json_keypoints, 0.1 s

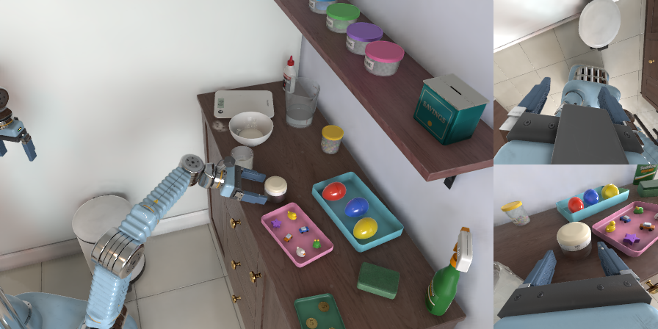R 449 -586 830, 21 -91 -35, -97 -22 0, 80. L 425 203 838, 0 0 -100, 0 -100 0, 94. Camera -472 -723 1804, 71 14 -69, 20 -98 1
{"right": {"points": [423.4, -476.7, 872.0, 497.4, -575.1, 830.3, 399.9, -597.6, 830.3]}, "left": {"points": [424.9, 202.6, 958.4, 424.8, 145.5, 838.4, 424.7, 259.5, 838.4]}}

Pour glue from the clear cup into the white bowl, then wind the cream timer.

{"right": {"points": [430.3, -504.3, 861.1, 501.4, -603.7, 820.3, 409.8, -624.9, 820.4]}, "left": {"points": [424.8, 202.2, 958.5, 424.8, 145.2, 838.5, 424.7, 259.2, 838.5]}}
